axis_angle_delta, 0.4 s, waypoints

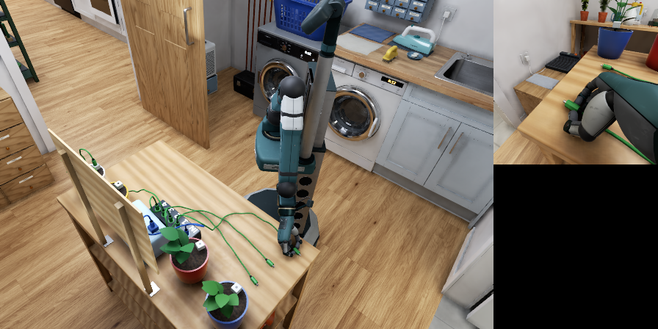R -16 588 -2, -50 34 -80, 57 82 0, 5, tips 17 32 106, 18 60 108, 7 43 74. Base. Camera 170 1245 1038, 1 -73 -69, -100 -6 4

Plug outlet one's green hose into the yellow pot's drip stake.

position: 0.3 -0.2 2.0; rotation: 0.10 -0.81 0.58 2.2; gripper: 0.0; thumb: 0.1 0.5 -0.3; index: 0.1 -0.6 -0.3; middle: 0.0 0.0 -0.3
